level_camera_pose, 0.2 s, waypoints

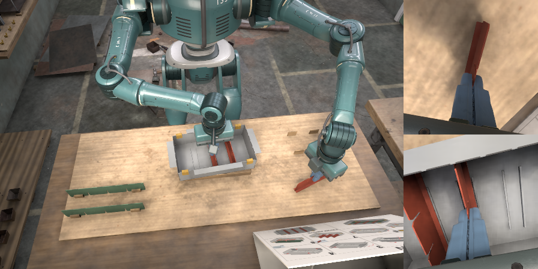R 20 755 508, 0 100 0, -98 0 -18, 0. L 335 781 425, 1 100 -1, 44 -1 -90, 0. Base. Camera 833, -2 80 61, 100 2 0
R505689377500600500402500482000 L584695356501600499544499410000 B500500500

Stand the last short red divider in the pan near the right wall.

R505689377500600500402500482024 L581688357501600499539499408000
